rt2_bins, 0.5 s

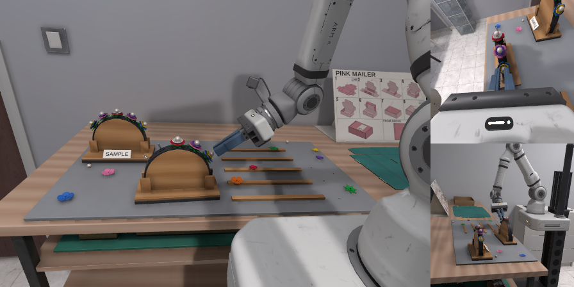R 396 202 127, -4 81 -58, 99 -2 -11, 8. Base. Camera -102 277 367, 91 -12 -41, -10 -99 5

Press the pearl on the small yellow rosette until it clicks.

0 127 131 125 128 128 128 254 128 128 128
